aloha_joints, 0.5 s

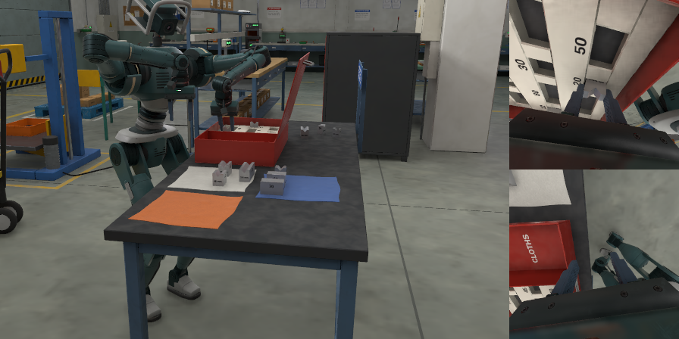R joints 122 47 -113 127 -72 79 -56, 344 -162 161, 0 0 -100, -76 -65 0, 59. L joints 102 19 -110 109 106 -93 25, 340 100 83, -19 34 -92, -87 -50 -1, 35. Torso joints 386. Base. Camera 1757 -1412 503, -62 74 -28, 77 64 1
[1.780, 0.332, -1.914, 1.897, 1.851, -1.619, 0.445, 0.32, 2.121, 0.813, -1.966, 2.216, -1.256, 1.372, -0.976, 0.54, 0.386, 0.000, 0.000, 0.000]

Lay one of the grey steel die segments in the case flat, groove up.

[1.776, 0.331, -1.918, 1.901, 1.842, -1.612, 0.449, 0.49, 2.122, 0.813, -1.966, 2.217, -1.255, 1.372, -0.977, 0.54, 0.386, 0.000, 0.000, 0.000]
